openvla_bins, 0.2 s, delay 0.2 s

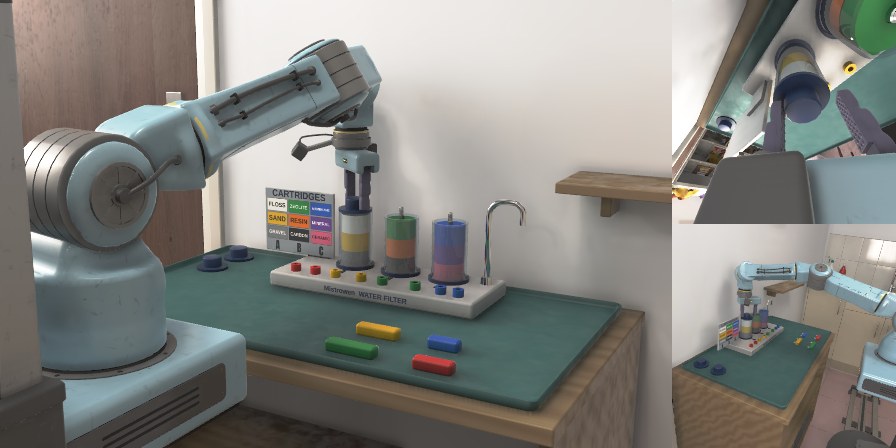R 28 -48 1539, 1 98 22, 36 20 -91, 52. Base. Camera 445, 0 -98 -22

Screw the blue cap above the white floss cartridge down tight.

126 125 130 128 123 127 184 128 128 128
